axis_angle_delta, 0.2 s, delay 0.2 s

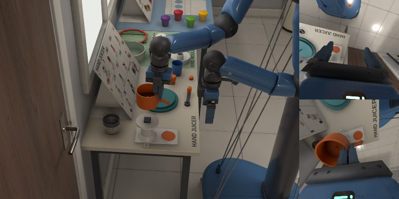R 490 68 981, 0 -1 -100, -98 18 -1, 8. L 305 177 992, 0 0 -100, 0 100 0, 94. Base. Camera 510 1350 1984, 1 -78 -63, -100 -2 1

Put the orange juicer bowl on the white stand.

right position: 0.0 3.2 -4.2; rotation: 0.01 -0.07 1.00 6.3; gripper: 0.0
left position: 0.0 0.0 0.0
base: 0.0 0.0 0.0
